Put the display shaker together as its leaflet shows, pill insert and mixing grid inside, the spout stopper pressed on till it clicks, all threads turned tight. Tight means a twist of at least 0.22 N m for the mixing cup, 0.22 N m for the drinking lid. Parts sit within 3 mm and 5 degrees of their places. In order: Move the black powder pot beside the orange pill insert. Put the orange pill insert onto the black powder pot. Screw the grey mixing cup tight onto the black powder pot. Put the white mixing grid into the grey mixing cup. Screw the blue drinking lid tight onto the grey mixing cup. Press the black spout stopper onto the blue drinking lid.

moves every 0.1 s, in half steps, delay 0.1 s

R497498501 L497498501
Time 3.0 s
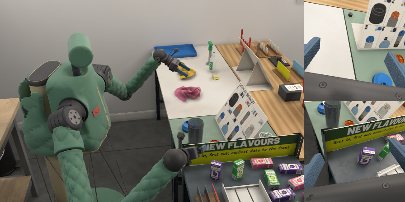C532 R533745533541544580589461476110e419804467 L548752732584548475479486403110e432820792

R497494501 L497494501
R498486499e505490503 L498484499e504486500
R498474499e503476502 L498472499e504474500
R497462498e503466502 L497462501e503462499
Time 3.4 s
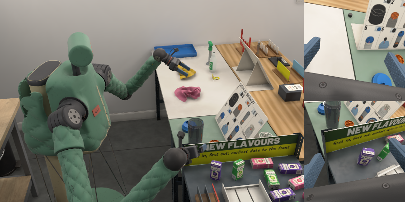C532 R533743533541544580589461476110e419803467 L548750732584548475479486403110e433819792

R496454500e506460501 L496454500e505456503
R497442501e511452501 L498442499e512446507
R498448499e511454501 L498448499e510450503
R498452499e505458503 L497452501e506454501
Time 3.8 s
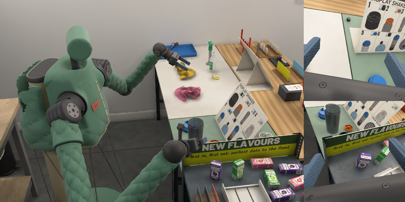C532 R533733533541544580589461476110e420794467 L548740732584548475479486403110e433809793

R497458501e505462503 L497458501e503458499
R497456501e505460503 L498456499e503456502
R497456498e505460503 L498456499e503456502
R497454498e505458503 L496454500e504456500
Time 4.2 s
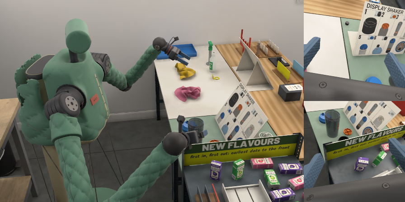C532 R533724533541544580589461476110e420785467 L548731732584548475479486403110e433800793

R498454499e505458503 L496452500e504454500
R497456501e505458503 L497456501e504456500
R497456501e505460503 L498456499e506456501
R498458499e505460503 L498458499e504456500
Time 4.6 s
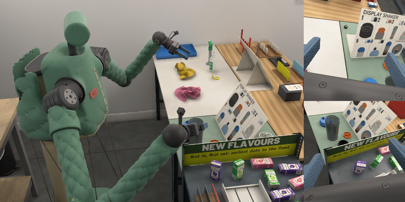C532 R533714533541544580589461476110e420775467 L548722732584549475479486403110e433790793

R498454499e505458503 L497454501e505454503
R496458500e505462503 L497458501e504458500
R496458500e505462503 L496456500e506458501
R498460499e505462503 L497460498e503458499
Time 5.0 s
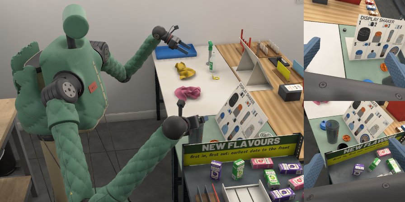C532 R533705533541544580589461476110e420766467 L548713732584549475479486403110e433782793

R498468499e502466505 L498468499e496464495
R497482501e502480505 L497480501e497478496
R496492500
hold
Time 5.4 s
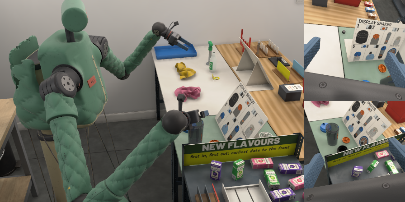C532 R533700533541544580589461476110e419759467 L548707732584548475479486403110e432775792

hold
hold
hold
B500501499
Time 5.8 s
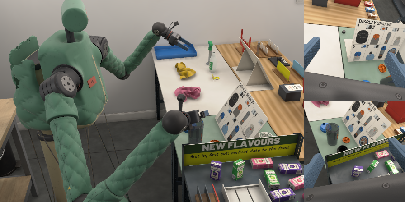C532 R533700533541544580589461476110e419759467 L548707732584549475479486403110e432775792

B498505494
B496512487
B495520479
B493527471
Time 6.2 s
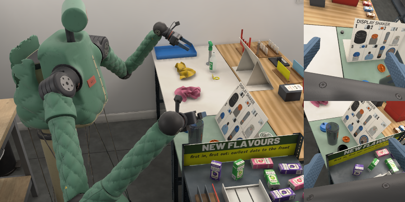C532 R529700532543544579588461474110e415759469 L550707731583549473476486404110e435775794

B491534464
R499496506 B490540458
B489545452
B488551445
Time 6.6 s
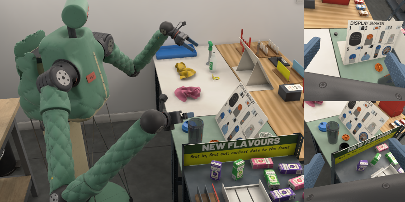C532 R516700532552544573585461464110e398759480 L559707727579548463466486407110e450775801

B487555442
B486557440
B486560436
B486562434
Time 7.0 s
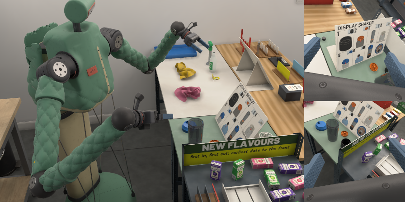C532 R496700534564544563577461449110e370759503 L573707718572549450450486415110e478775810

B485563434
B485561436
L499498502 B486559437
B487557439
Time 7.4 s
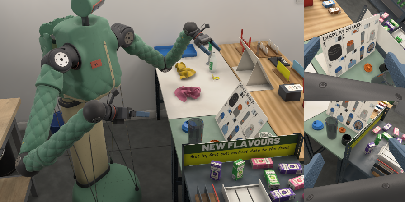C532 R474700541575544549566461435110e345759535 L586707706560548437434486426110e511775815

B487555441
B488550447
B489546452
B491539459
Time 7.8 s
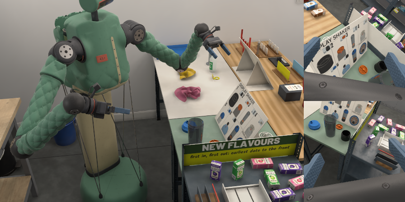C532 R456700549582544536554461425110e328759567 L595708693549549427422486439110e540775813

B492533464
B493525472
B495519480
B497512487
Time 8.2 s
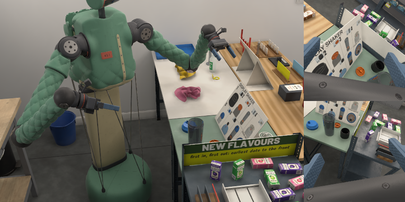C532 R447700555585544527546461420110e320759588 L599708685541549423417486447110e558774809

hold
hold
L497498498
L496502491502500501500
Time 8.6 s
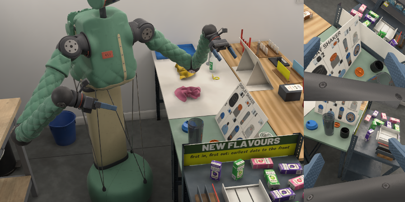C532 R445700556586544526545461419110e318759592 L599707683540549422416486448110e562774808

L498510478503500502500
L498522455513502505500
L494534433524504511500
L491534431529502514500
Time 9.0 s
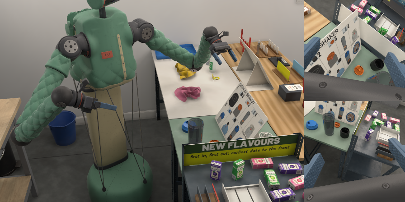C532 R445700556586544526545461419110e319759592 L599711676538555425416487448110e566771806

L486528442529502514500
L483522449532502513500e584398464
L481522453530500512497e581386465
L480522462528498511500e557432443
